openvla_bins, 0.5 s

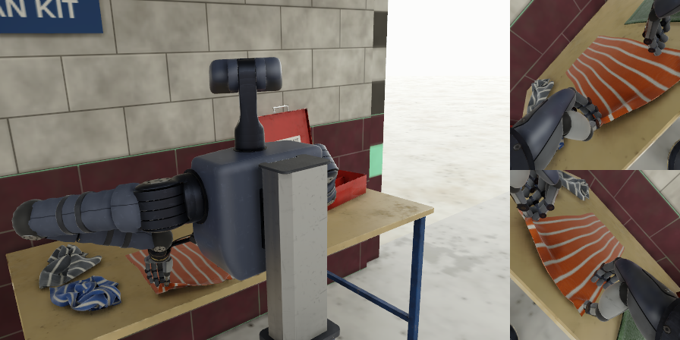R -99 322 1384, -1 95 31, -75 -21 62, 38, tips 15 20 124, 21 74 125, 4 73 125, -13 73 122, -27 76 109. L -276 351 1281, 4 97 25, 35 22 -91, 0, tips 15 -46 121, 21 -58 125, 5 -55 123, -12 -53 121, -28 -56 109. Base. Camera 697, -4 -97 -25

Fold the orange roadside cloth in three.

129 143 129 128 128 128 101 128 128 128 128 128 128 128 128 128 128 128 128 128 128 128 128 128 128 128 128 128 0 128 128 128 128 128 128 128 128 128 128 128 128 128 128 128 128 128 128
